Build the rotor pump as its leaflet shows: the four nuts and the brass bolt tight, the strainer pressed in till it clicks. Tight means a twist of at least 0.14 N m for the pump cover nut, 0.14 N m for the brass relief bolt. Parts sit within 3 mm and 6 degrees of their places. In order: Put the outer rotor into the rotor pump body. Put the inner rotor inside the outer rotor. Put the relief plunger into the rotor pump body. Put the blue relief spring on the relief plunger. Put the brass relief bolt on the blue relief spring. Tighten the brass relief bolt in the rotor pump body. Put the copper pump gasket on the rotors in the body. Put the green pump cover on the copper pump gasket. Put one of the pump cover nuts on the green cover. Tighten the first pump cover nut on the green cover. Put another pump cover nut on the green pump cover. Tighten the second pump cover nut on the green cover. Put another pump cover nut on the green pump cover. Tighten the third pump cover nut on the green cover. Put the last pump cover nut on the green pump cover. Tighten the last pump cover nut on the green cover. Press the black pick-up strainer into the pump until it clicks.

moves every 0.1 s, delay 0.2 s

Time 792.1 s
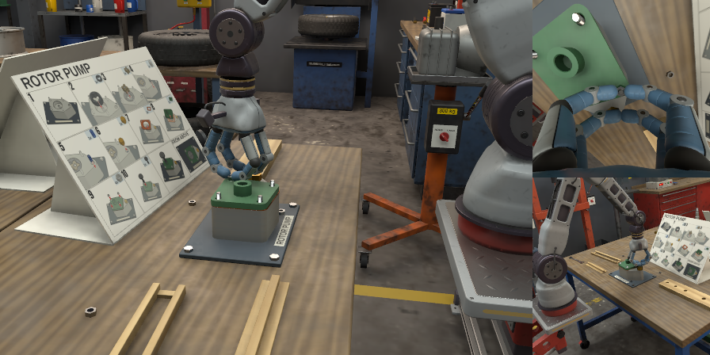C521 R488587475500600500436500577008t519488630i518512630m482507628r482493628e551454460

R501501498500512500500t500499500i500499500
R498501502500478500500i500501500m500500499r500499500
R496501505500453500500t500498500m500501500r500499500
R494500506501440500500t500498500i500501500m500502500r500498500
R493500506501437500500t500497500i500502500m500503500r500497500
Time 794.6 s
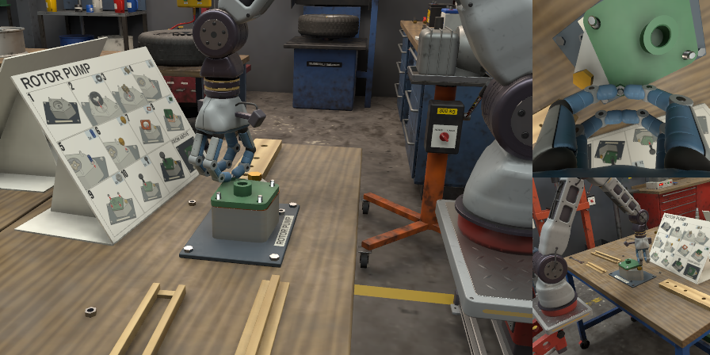C521 R482587476501600500416500446007t518488630i518511630m482506627r482495627e547457461

R510501501499563500500t500508496i500490494m500495498r500504499
R510501498500563500500t500507496i500491495m500497499r500502499
R509501496500563500500t500506497i500492496m500498499r500502500
R509501494500563500500t500505497i500493496r500501499
R507501492499563500500i500493497m500499500r500501500
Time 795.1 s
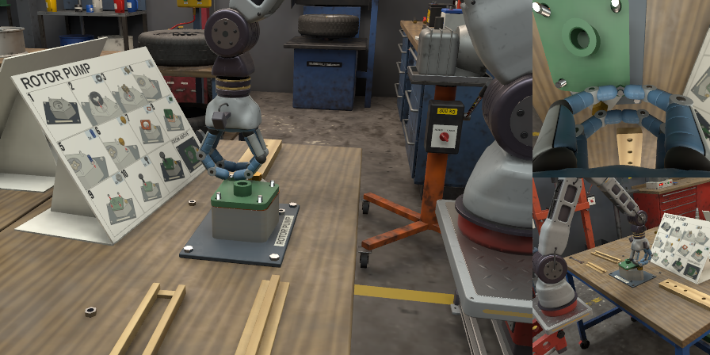C521 R487587476500600500409500542007t518488630i518512630m482506628r482494627e550455461

R506501492500559500500t500503499i500495498r500501500
R503501494500539500500t500501500i500498499m500499500r500501500
R501501497500513500500t500499501i500499500m500500499r500500499
R499501501500487500500t500498500i500500499m500501499r500500499
R499500503500473500500t500498500i500501500r500499500
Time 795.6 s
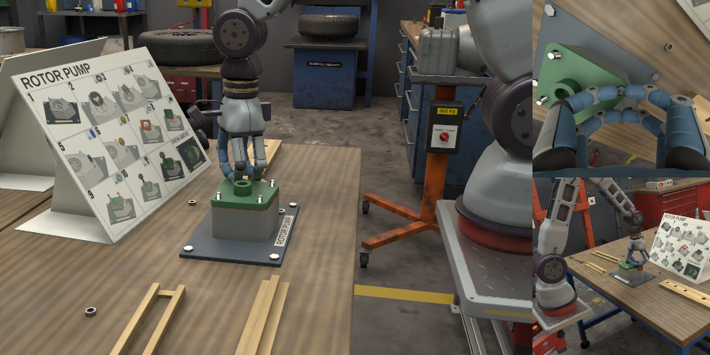C521 R489587474500600500465500594008t518488630i518513631m482507628r482493628e551454460

R499500503500478500500t500498500m500501500r500499500
Rt500497500i500502500m500503500r500497500
Ri500502500
Ri500502500
R500500500500497500500i500501500m500502501r500497501
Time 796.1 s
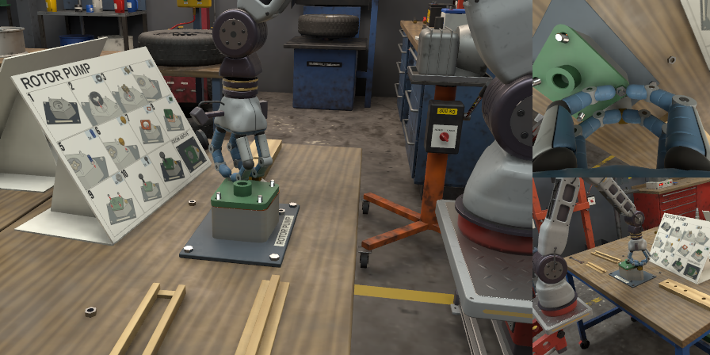C521 R489587475500600499442500581015t518484630i518515630m482510628r482490628e551454460

R498500501501487500500t500501500i500499500m500503502r500496502
R497500502501476499500i500499500m500503502r500496502
R496500503501470499500m500503502
R496500503500466500500r500498501
R494501503500456500500
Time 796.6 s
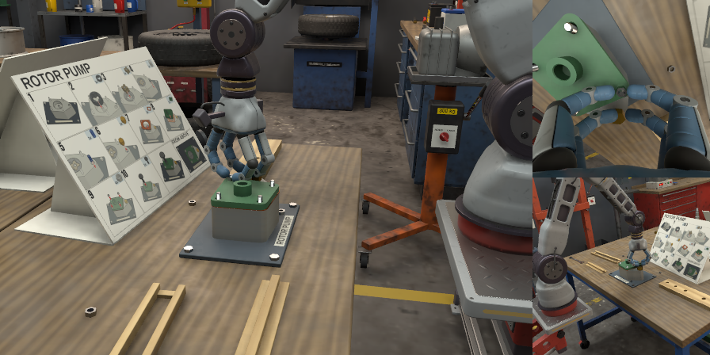C521 R487587476500600500418500557014t518485630i518515630m482514630r482486630e550455461

R492501503501445500500
R491500501501438500500
R491499499501437500500
R491500497500437500500
R492501496500440500500
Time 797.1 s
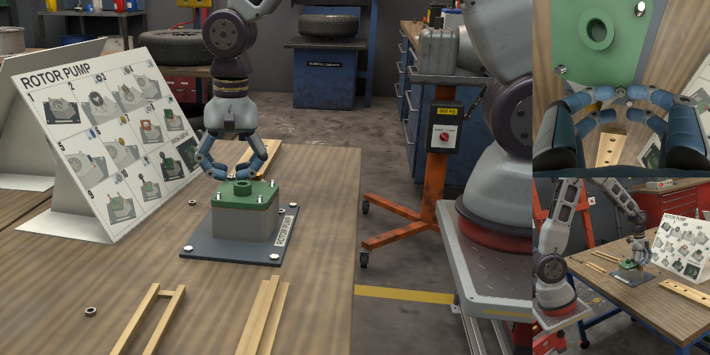C521 R484587476500600500404500473014t518485630i518515630m482514631r482485630e548456461

R495502497500461500500
R498502498501484500500
R500502499
R500502500
hold
